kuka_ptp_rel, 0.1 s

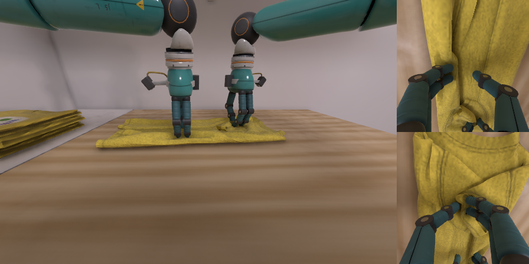R joints 106 48 -72 80 88 -88 -145, 586 -117 29, -1 1 -100, -94 -34 1, 11, tips 0 -15 146, 12 13 146, -12 13 146. L joints 106 44 -73 98 -102 88 83, 525 43 28, 14 2 -99, 99 10 14, 35, tips 0 27 146, 12 -25 147, -12 -26 147. Torso joints 373. Base. Head 0 22. Camera 186 0 153, 93 0 -38, 0 -100 0

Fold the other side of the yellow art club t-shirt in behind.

R: PTP_REL {A1 0.13, A2 -0.08, A3 0.05, A4 -0.17, A5 0.07, A6 -0.13, A7 -0.06}
R: GRIP(20.0)
R: SET_thumb({thumb_x 0.0, thumb_y 2.6, thumb_z 0.2})
R: SET_index({index_x 0.0, index_y -3.1, index_z -0.2})
R: SET_middle({middle_x 0.0, middle_y -2.4, middle_z 0.1})
L: PTP_REL {A1 -0.06, A2 -0.08, A3 -0.03, A4 -0.62, A5 -0.06, A6 -0.15, A7 -0.54}
L: GRIP(35.7)
